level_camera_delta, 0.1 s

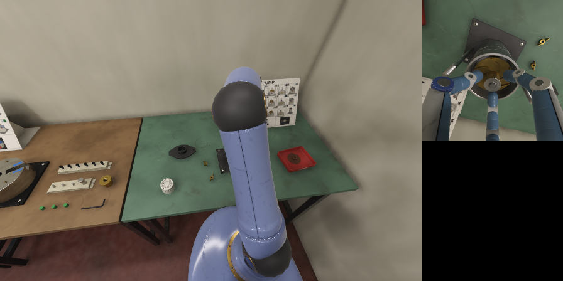R 139 543 521, 0 100 0, -100 0 2, 37, tips 0 -26 147, 23 13 147, -23 13 146. Base. Head -9 49. Camera 1617, 0 75 66, 100 0 0

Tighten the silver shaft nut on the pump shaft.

R500500500500445500501i500500500m500501500
